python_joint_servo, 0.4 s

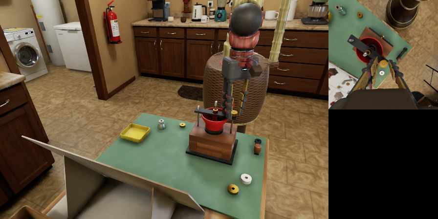R joints -4 17 26 85 0 52 148, 633 49 1031, -1 0 -100, -60 80 0, 35. Torso joints 254. Camera 1267 78 1399, -79 -35 -51, -38 93 -5
arm.servo_j([-0.078, 0.302, 0.449, 1.486, 0.003, 0.906, 2.580])
arm.gripper.move(0.035)
torso.move(0.254)

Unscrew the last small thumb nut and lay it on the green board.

arm.servo_j([-0.078, 0.302, 0.450, 1.487, 0.004, 0.905, 2.894])
arm.gripper.move(0.020)
